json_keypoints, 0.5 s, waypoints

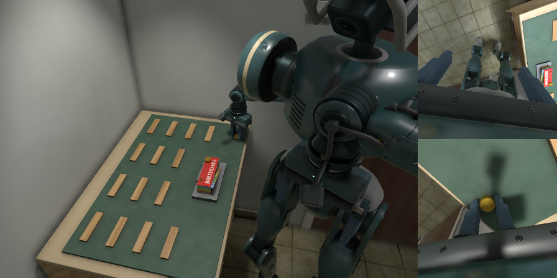R -135 -449 33, 0 0 -100, 7 -100 0, 25. L 339 98 438, 0 0 -100, 0 -100 0, 110. Base. Camera 678 199 862, -54 -55 -64, -70 71 -2
{"right": {"points": [-134.7, -448.9, 152.5, -136.8, -426.4, 32.5, -133.5, -471.3, 32.5]}, "left": {"points": [338.5, 97.9, 557.9, 338.5, 32.9, 437.9, 338.6, 162.9, 437.9]}, "base": [0.0, 0.0, 0.000]}

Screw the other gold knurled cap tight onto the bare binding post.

{"right": {"points": [-59.9, -427.2, 192.6, -68.9, -412.0, 72.7, -51.2, -440.7, 72.5]}, "left": {"points": [338.7, 98.3, 557.8, 338.7, 33.3, 437.8, 338.7, 163.3, 437.8]}, "base": [-0.1, 0.1, 0.000]}
